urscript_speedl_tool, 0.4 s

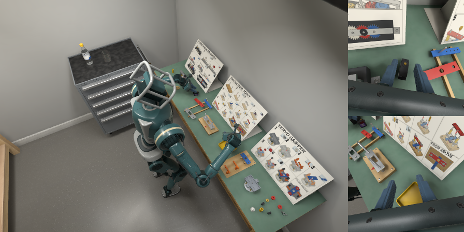R 301 1283 788, 5 70 71, 100 1 -8, 45. L 98 1359 1292, 71 70 3, 5 0 -100, 36. Base. Camera 1427, -5 80 60, 100 6 0

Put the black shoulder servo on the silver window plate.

speedl(in_tool([0.000, 0.000, 0.000, 0.00, 0.00, 0.00]), a=5) # right
rq_move(151) # right
speedl(in_tool([-0.038, -0.001, 0.038, 0.01, 0.00, 0.01]), a=5) # left
rq_move(172) # left
set_base([0.000, 0.000, 0.000])
